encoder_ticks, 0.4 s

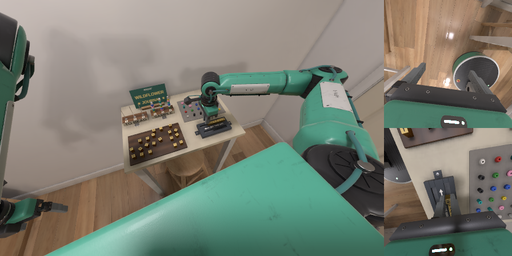R joints 80 60 -89 122 -99 87 -23, 476 -271 63, -1 -1 -100, 100 -8 -1, 13. L joints 116 -14 134 135 97 47 67, 344 420 33, 0 0 -100, 0 -100 0, 110. Torso joints 559. Base. Head -24 53. Camera 122 -32 561, 54 -25 -80, -41 -91 0
2961,2729,1032,3436,927,3036,1785,13,3366,1888,3569,3581,3148,2581,2806,110,559,0,0,2048,1771,2652

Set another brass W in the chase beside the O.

2950,2727,1027,3433,915,3026,1785,0,3366,1888,3569,3581,3148,2581,2806,110,559,0,0,2048,1771,2652
